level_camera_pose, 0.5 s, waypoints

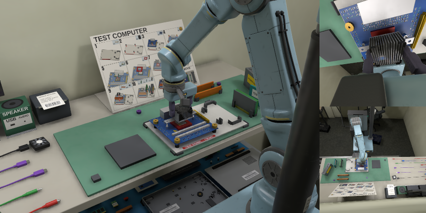R 35 536 883, -1 100 0, 86 1 52, 55. Base. Camera 625, -1 50 86, 100 2 0
R509634471499600500586501552055 B500500500

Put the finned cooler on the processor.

R509636471500600500586500552046
